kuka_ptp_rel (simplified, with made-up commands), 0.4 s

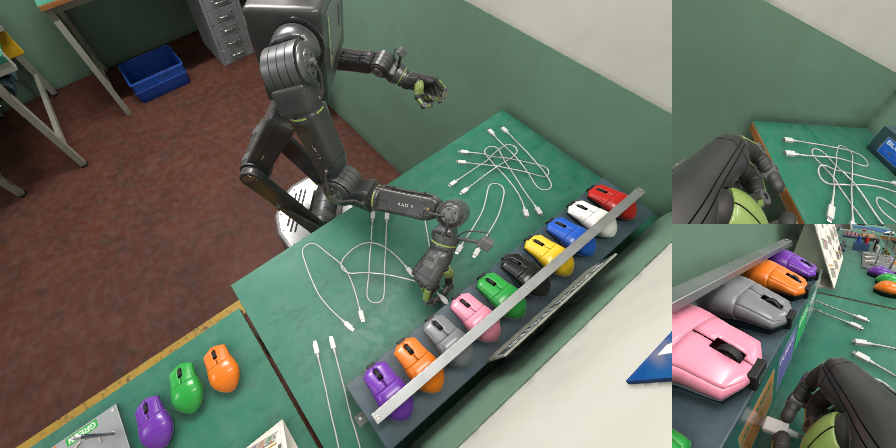R joints 19 14 16 84 -38 -95 117, 439 -544 34, 37 -35 -86, -69 -73 0, 3, tips 18 34 107, 18 57 108, 6 45 63, -10 42 56, -22 41 51. L joints -18 14 -23 127 -14 -39 92, 405 71 95, 51 -72 -47, -82 -57 -1, 9, tips 17 -30 107, 18 -64 108, 6 -44 74, -10 -40 66, -22 -39 60. Torso joints 459. Base. Camera 262 -808 855, -13 47 -87, 99 16 -5

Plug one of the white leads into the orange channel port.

R: PTP_REL {A1 3.91, A2 -0.26, A3 0.50, A4 -4.55, A5 -1.65, A6 -2.65, A7 2.01}
R: GRIP(0.0)
R: SET_thumb({thumb_x 2.5, thumb_y 14.5, thumb_z -13.5})
R: SET_index({index_x 3.4, index_y -13.2, index_z -14.3})
L: GRIP(9.4)
